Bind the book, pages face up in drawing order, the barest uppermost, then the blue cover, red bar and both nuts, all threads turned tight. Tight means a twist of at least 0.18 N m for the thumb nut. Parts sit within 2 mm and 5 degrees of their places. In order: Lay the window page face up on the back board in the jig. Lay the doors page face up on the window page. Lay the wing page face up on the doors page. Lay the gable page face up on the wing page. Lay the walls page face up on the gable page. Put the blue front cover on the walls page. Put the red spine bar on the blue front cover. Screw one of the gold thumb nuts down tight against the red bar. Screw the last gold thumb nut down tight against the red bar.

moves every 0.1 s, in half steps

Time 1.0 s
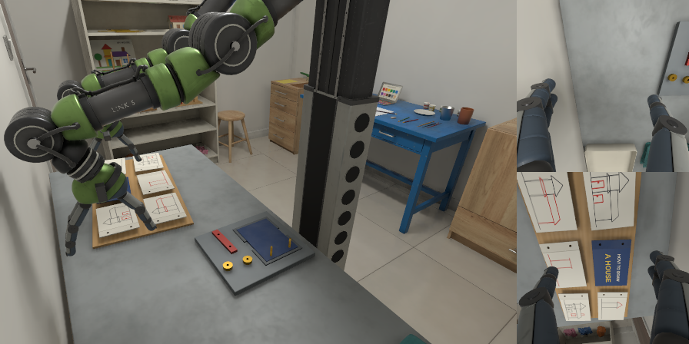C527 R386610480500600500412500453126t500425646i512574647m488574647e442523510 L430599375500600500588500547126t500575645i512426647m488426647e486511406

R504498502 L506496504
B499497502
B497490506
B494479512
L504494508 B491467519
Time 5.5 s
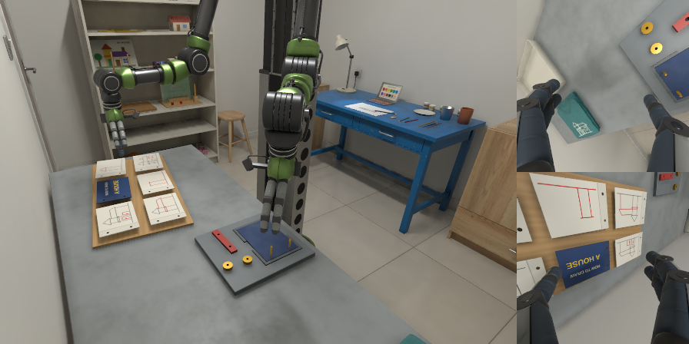C527 R381610508527582449542443430120t500431645i512568647m488568647e436544581 L515598390491589456518545588120t500569646i512432647m488432647e532538483

R535498562489424527500 L653478509476468503500
R531498567491424528500 L651470515474468503500
R527498571495426530500 L647462523474468501500
R524496575498426532500 L644458531474468499500
R522496579504428532500 L640452541474468497500
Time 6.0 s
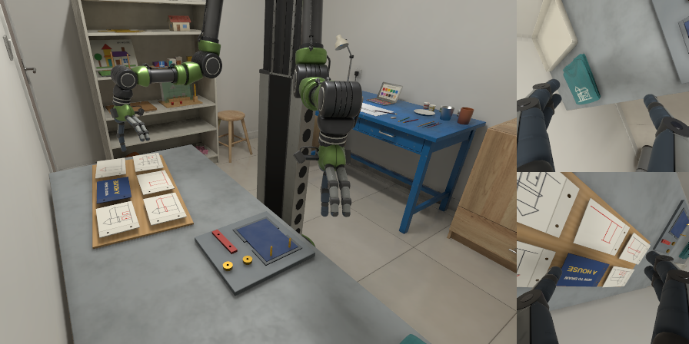C527 R387609520534585460578451461120t500431645i512568647m488568647e447549592 L543593392500581442500558581120t500569646i512432647m488432647e542545496

R518498583506428534500 L639450549474470497500
R514496587510428536500 L633446558474470497500
R510494590514430537500 L629444564476470495500
R502482586516432541500 L621440570476470495500
R496474582516436543500 L616438577476470493500
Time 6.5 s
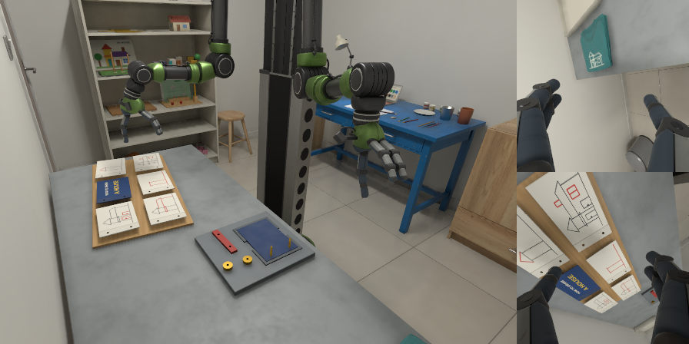C527 R389608539523596484597478508120t500431645i512568647m488568647e459550603 L573581404517569429484573567120t500569646i512432647m488432647e545549512

R490464575518440541500 L602438577478472493500
R487462569518448539500 L588442574480474493500
R487466555516458533500 L569452561484478495500
R488472543513468525500 L550462548488484495500
R493482526509480516500 L529476531494490496500
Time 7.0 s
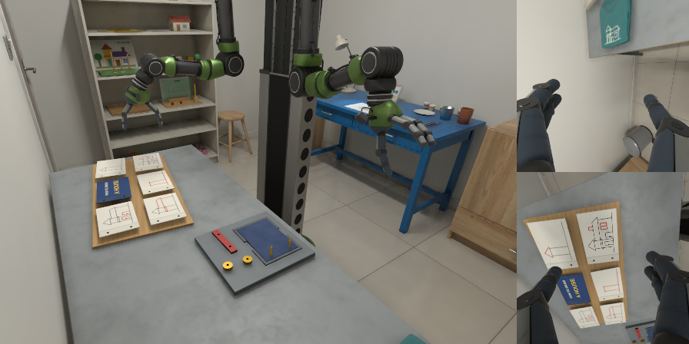C527 R386601551502600499593498538120t500431645i512568647m488568647e469550610 L588570417530559425478581554120t500569646i512432647m488432647e543550524

R497490514
hold
hold
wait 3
R502498504 L502498504
hold
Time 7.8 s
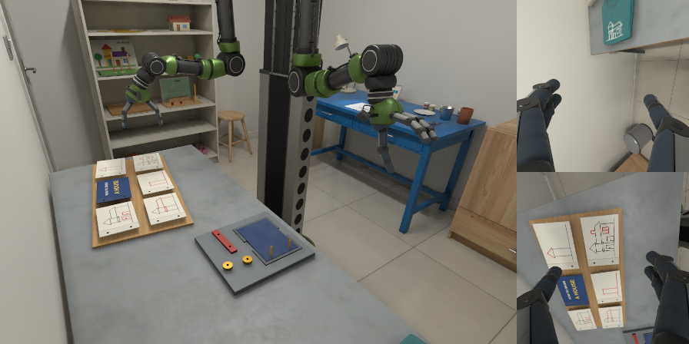C527 R386601552500600500592500540120t500431645i512568647m488568647e471549611 L589569418532558425478581554120t500569646i512432647m488432647e543550525

hold
L500498504
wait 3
R500504502 L502502502
R500514502e502514502 L502512502e500514500
R500528502e502530502 L502528502e500530500
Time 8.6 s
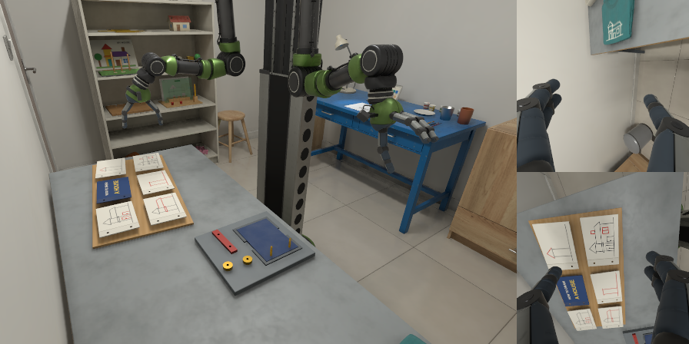C527 R386601553500600500592500540120t500431645i512568647m488568647e471550611 L590570418532558425478581554120t500569646i512432647m488432647e543550525

R500546502e502546502 L500546502e500546502
R500560502e502552502 L500560502e498554504
R500564502e502554502 L500562502e498556504
R500560502e502554502 L500560502e498556502
R500556502e502554502 L500554502e500556502
